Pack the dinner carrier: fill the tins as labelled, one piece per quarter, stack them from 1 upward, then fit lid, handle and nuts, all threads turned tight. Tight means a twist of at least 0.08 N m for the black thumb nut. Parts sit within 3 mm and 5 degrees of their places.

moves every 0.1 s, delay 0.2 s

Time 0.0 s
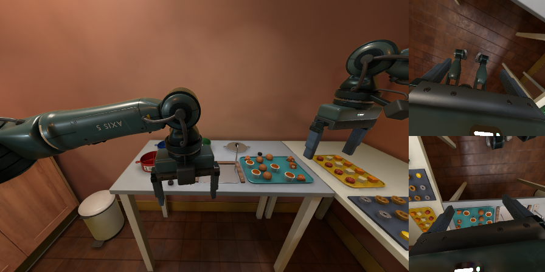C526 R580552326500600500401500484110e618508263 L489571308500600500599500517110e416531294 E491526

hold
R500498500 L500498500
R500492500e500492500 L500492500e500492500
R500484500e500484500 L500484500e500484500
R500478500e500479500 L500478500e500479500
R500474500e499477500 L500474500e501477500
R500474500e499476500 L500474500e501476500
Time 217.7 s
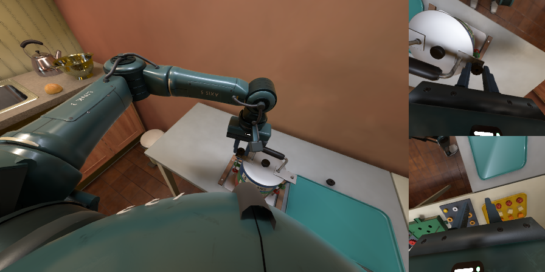C549 R636587227500600500555500583037e603534159 L529599317501600500414500550026e455541327 E516549

L499500500500556500500
L499500500500555500500
L499500500500556500500
L499500500500556500500e500497501
L499500500500556500500
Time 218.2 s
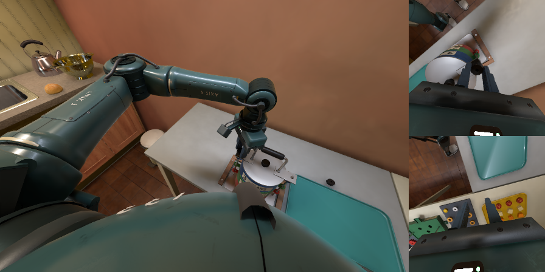C549 R636587227500600500555500583037e603534159 L530599317500600500488500599026e455541327 E516549

L499500500500556500500
L499500501500556500500
L499500501500555500500
L499500501500556500500
L499500501500555500500
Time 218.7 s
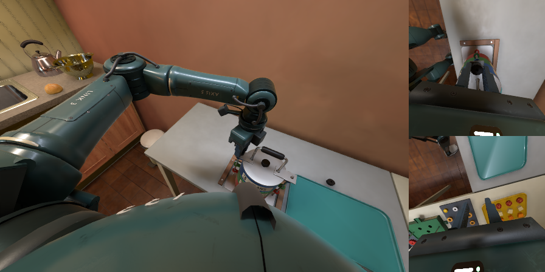C549 R636587227500600500555500583037e603534159 L529599317500600500579500562026e455540327 E516549

L499500501500556500500
L499500500500555500500
L500500500500556500500
L500500500500555500500
L500500500500555500500
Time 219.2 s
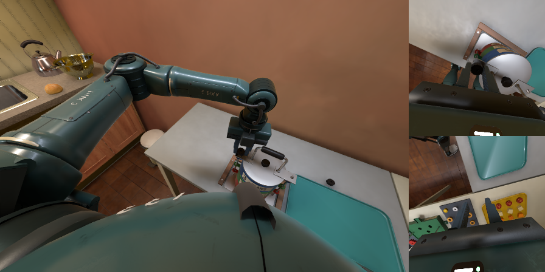C549 R636587227500600500555500583037e603534159 L529600317500600500593500464026e455541327 E516549

L500500500500556500500
L500500500500553500500
L500500500500536500500
L500500500500519500506
L500500500500507500500
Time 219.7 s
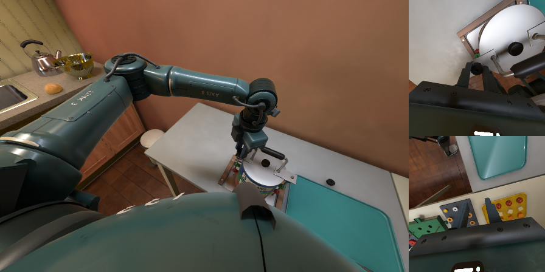C549 R636587227500600500555500583037e603534159 L530600317500600500519500402026e455541327 E516549

hold
L500500500500500500500
L500500500500496500500
L500500500500477500500
L500500500500457500500e499498501
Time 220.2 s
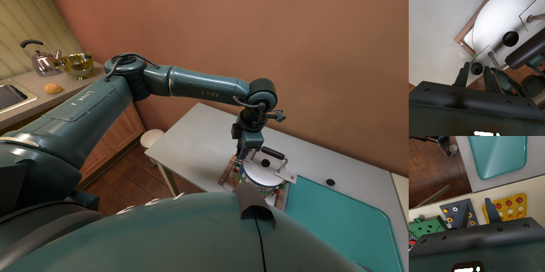C549 R636587227500600500555500583037e603534159 L530600317500600500502500400032e455541327 E516549

L500500500500446500500
L500500500500444500500
L500500500500444500500
L500500500500444500500
L500500500500445500500
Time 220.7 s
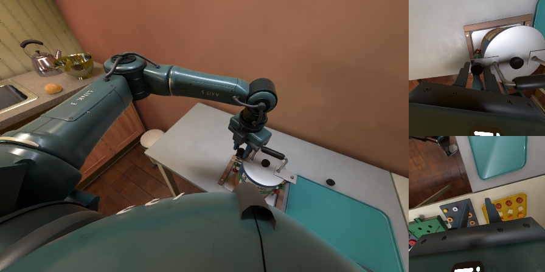C549 R636587227500600500555500583037e603534159 L530600317500600500568500427032e455540327 E516549

L500500500500445499500
L500500500500445499500
L500500500500445500500e500498501
L500500500500444500500
L500500500500444500500
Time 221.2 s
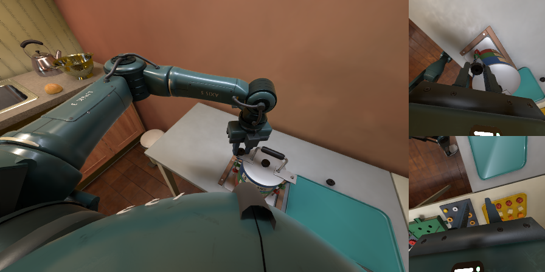C549 R636587227500600500555500583037e603534159 L530600317501600500598499521032e455541327 E516549

L499500500500445500500
L499500500500444500500
L500500500500444500500
L500500500500444500500
L500500500500445500500
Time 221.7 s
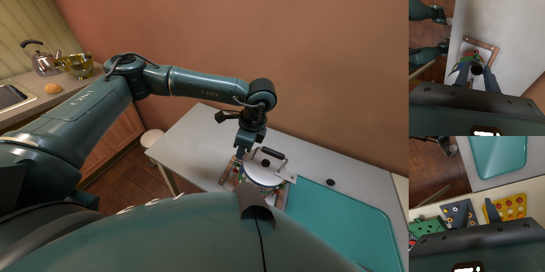C549 R636587227500600500555500583037e603534159 L529600317500600500533500595032e455540327 E516549

L500500500500444500500e500497501
L500500500500444500500
L500500500500444500500
L500500500500444500500
L500500500500445500500
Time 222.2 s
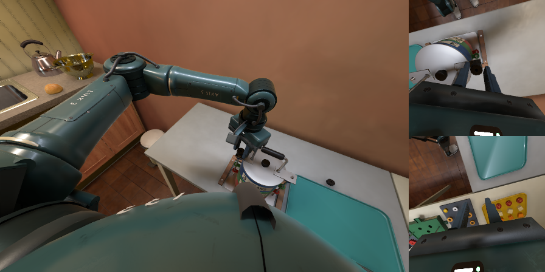C549 R636587227500600500555500583037e603534159 L529600317500600500428500569032e455540327 E516549

L500500500500445500500
L500500500500445500500
L500500500500444500500
L500500500500444500500
L500500500500444500500
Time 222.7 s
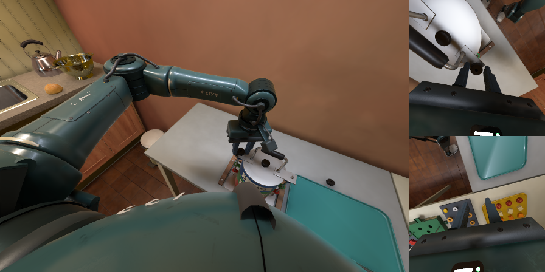C549 R636587227500600500555500583037e603534159 L529600317500600500403500475032e455541327 E516549

L500500500500447500500
L500500500500463500500
L500500500500481500500
L500500500500493500500
hold
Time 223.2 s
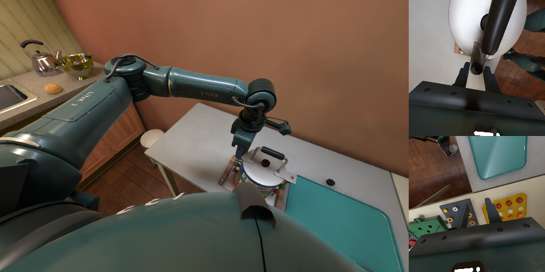C549 R636587227500600500555500583037e603534159 L529600317500600500452500412032e455541327 E516549

hold
L500500500500500500491
hold
hold
hold
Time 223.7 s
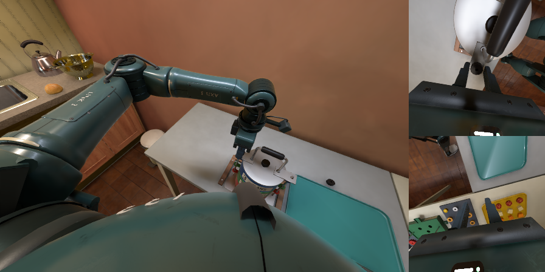C549 R636587227500600500555500583037e603534159 L529600317500600500458500409028e455541327 E516549

hold
hold
hold
hold
hold
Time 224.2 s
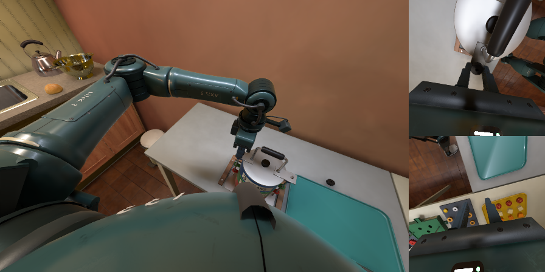C549 R636587227500600500555500583037e603534159 L529600317500600500458501409026e455541327 E516549

L500500500500523500500
L500500500500546500500
L500500500500555500500
L500500500500556500500
L500500500500555500500
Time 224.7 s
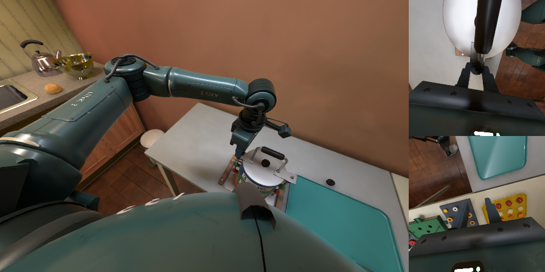C549 R636587227500600500555500583037e603534159 L529600317501600500431501427026e455541327 E516549

L500500500500555500500
L500500500500556500500
L500500500500556500500e501496501
L500500500500556500500
L500500499501555500500
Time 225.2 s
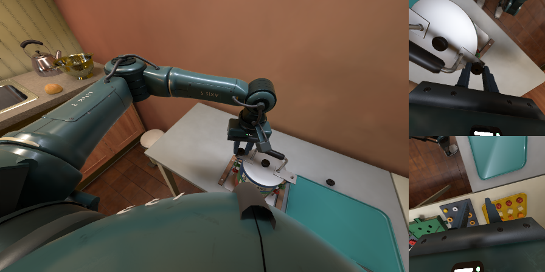C549 R636587227500600500555500583037e603534159 L530600317501600500402501521026e455541327 E516549

L500500499500556500500
L500500500500556500500
L500500500500556500500
L500500500500556500500
L500500500500556500500
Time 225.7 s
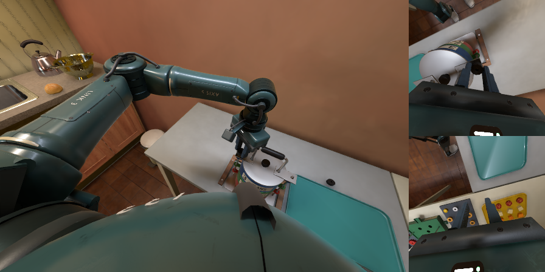C549 R636587227500600500555500583037e603534159 L530600317500600500468500595026e455540327 E516549

L499500500500555500500
L499500500500555500500
L499500500500556500500
L499500500500556500500
L500500500500555500500
